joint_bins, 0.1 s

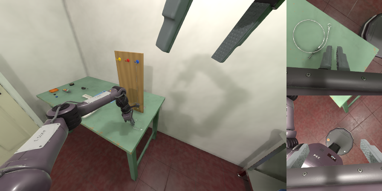R joints 170 20 -130 80 83 102 91, 307 -19 659, 8 31 -95, 61 -77 -20, 110. L joints 80 35 -86 57 -77 10 -145, 609 217 99, 2 -31 -95, -97 -22 5, 10. Torso joints 745. Camera 143 22 676, 81 20 -55, 24 -97 0

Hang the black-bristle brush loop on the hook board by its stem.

127 129 130 127 124 129 126 255 131 123 116 122 136 137 126 23 127
